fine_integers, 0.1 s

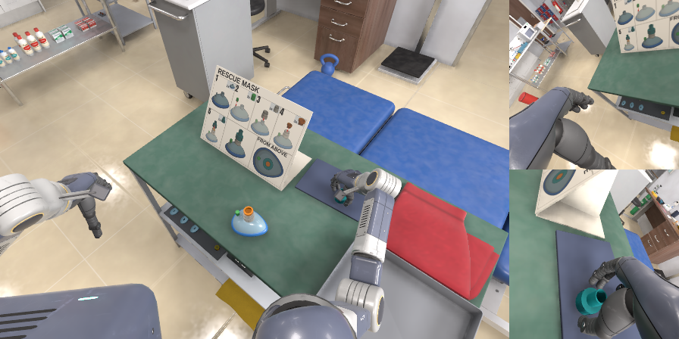R 541 -497 31, 0 0 -100, 99 16 0, 52, tips 15 13 124, 23 80 126, 7 80 125, -10 40 66, -22 39 59. L 431 144 331, 0 0 -100, -100 0 0, 96, tips 15 12 123, 21 -106 124, 4 -106 125, -13 -107 122, -28 -104 102. Base. Camera 42 -163 888, 61 -6 -79, -16 -99 -5
54104,-49655,3119,-20298,-23949,-26,5163,1498,1346,12419,2348,7993,12563,652,8025,12481,-964,4039,6560,-2160,3914,5924,43132,14358,33120,22210,-22210,-38,9600,1502,1198,12309,2111,-10566,12424,399,-10620,12530,-1255,-10690,12154,-2815,-10436,10223,0,0,0

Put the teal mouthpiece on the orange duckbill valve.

54142,-49624,3118,-20298,-23950,-22,4642,1498,1846,12419,2348,7493,12463,652,7625,12481,-965,4042,6576,-2104,3891,5842,43128,14346,33124,22212,-22211,-19,9600,1502,1198,12308,2111,-10566,12424,399,-10620,12530,-1255,-10690,12154,-2815,-10436,10222,6,-1,4
